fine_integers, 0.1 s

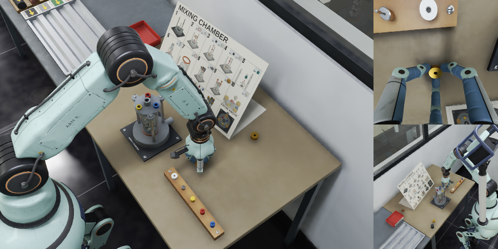R 439 -91 18, 0 0 -100, 56 83 0, 25, tips 0 -21 147, 17 10 147, -17 10 147. Base. Camera -9 -684 1235, 33 49 -81, 82 -57 -1
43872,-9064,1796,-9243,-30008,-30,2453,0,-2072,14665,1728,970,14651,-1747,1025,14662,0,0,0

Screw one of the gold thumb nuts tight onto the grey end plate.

43872,-9062,1818,-9246,-30010,-29,893,0,-1841,14645,1460,864,14568,-1495,868,14607,-7,-21,1
